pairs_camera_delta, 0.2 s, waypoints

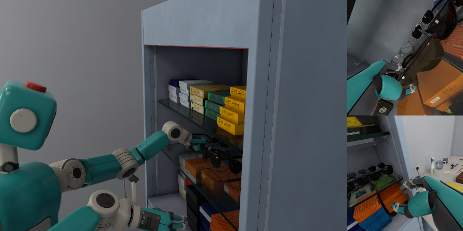R 7 217 655, 57 22 79, 79 15 -60, 25, tips 10 13 82, 16 48 83, 4 48 83, -6 26 44, -14 25 39. L 117 145 1132, 35 88 33, -85 44 -28, 13, tips 10 -19 82, 15 -41 83, 5 -42 83, -7 -28 38, -14 -27 35. Camera 435, 0 -97 -23

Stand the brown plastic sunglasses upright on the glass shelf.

R: position x=+0 y=+0 z=+0 grip=+1 index index_x=-1 index_y=+0 index_z=+0 middle middle_x=+0 middle_y=+0 middle_z=+0 ring ring_x=+0 ring_y=+0 ring_z=+0 little little_x=+0 little_y=+1 little_z=+0 | L: position x=+0 y=+0 z=+0 grip=+6 thumb thumb_x=+0 thumb_y=+2 thumb_z=+0 index index_x=+0 index_y=-4 index_z=+0 middle middle_x=-1 middle_y=-3 middle_z=+0 ring ring_x=+0 ring_y=+2 ring_z=+2 little little_x=+0 little_y=+0 little_z=+2
